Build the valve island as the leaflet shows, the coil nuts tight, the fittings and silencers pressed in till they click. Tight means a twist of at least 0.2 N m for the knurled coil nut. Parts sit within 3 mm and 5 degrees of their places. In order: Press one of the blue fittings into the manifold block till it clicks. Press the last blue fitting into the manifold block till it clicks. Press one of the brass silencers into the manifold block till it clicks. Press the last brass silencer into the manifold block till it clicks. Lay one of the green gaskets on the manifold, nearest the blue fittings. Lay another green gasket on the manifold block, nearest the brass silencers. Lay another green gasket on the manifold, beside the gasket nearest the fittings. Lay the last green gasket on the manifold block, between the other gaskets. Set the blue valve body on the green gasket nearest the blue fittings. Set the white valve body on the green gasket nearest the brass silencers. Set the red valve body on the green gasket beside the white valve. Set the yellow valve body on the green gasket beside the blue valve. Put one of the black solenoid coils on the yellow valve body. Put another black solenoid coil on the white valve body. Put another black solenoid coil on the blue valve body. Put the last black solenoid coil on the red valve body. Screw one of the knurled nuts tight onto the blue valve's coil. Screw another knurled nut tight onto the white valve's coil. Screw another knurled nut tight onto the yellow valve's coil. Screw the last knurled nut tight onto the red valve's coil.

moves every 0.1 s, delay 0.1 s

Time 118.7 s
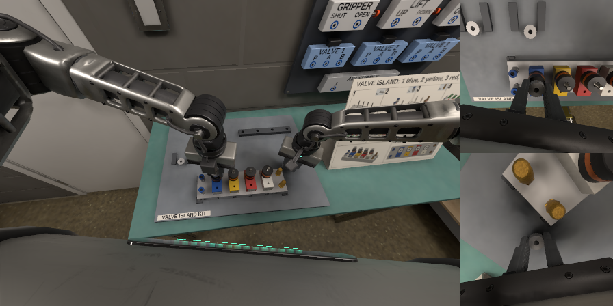C557 R552623314500600500409500542024e608534284 L489602298500600500597500474025e421528310 E504557

L500500500500559500500
L500500500500560500500e502490501
L500500500500560500500
L500500500500559500500
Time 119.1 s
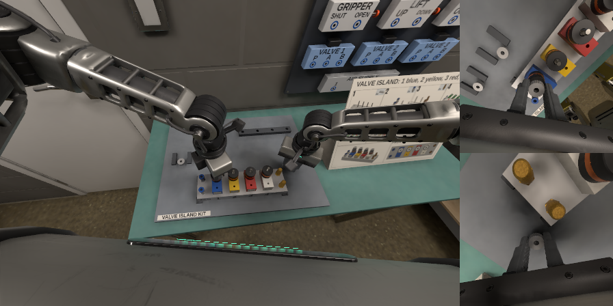C557 R552623314500600500409500542024e608534284 L489602298500600500540500408025e422524310 E504557

L500500500500559500500
L500500500500559500500
L500500500500559500500e503492500
L500500500500560500500
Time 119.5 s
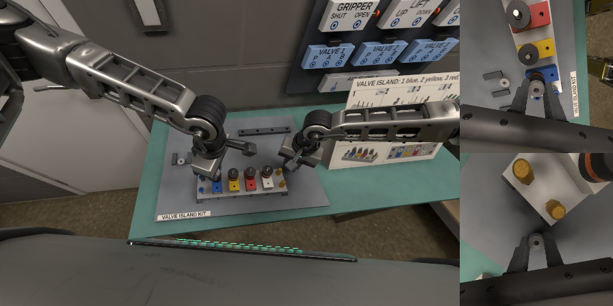C557 R552623314500600500409500542024e608534284 L489602298500600500454500411025e423522310 E504557

L500500500500560500500
L500500500500559500500e502492501
L500500500500559500500
L500500500500559500500
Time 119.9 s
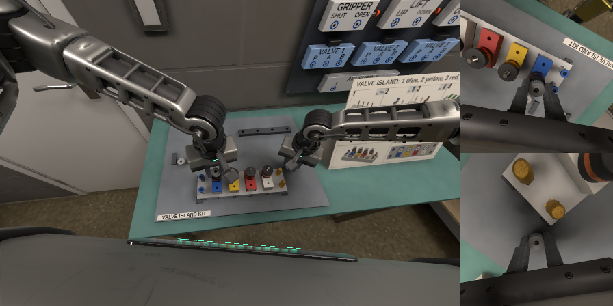C557 R552623314500600500409500542024e608535284 L489603298500600500402500481025e424519310 E504557

L500500500500559500500
L500500500500560500500
L500500500500560500500
L500500500500551500510
